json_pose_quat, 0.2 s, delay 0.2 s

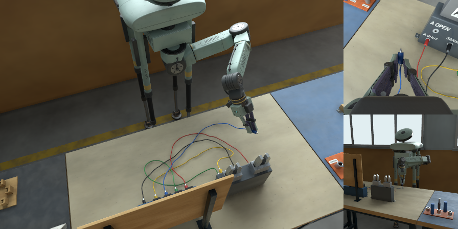R 713 175 132, 54 21 -81, 37 -93 1, 13. Base. Camera 1176 -351 1099, -57 19 -80, 37 93 -4
{"arm": {"position": [0.713, 0.175, 0.132], "rotation": [0.052, -0.935, -0.182, -0.301], "gripper": 0.013}, "base": [0.000, 0.000, 0.000]}

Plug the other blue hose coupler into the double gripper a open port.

{"arm": {"position": [0.742, 0.146, 0.133], "rotation": [0.036, -0.976, -0.081, -0.197], "gripper": 0.000}}
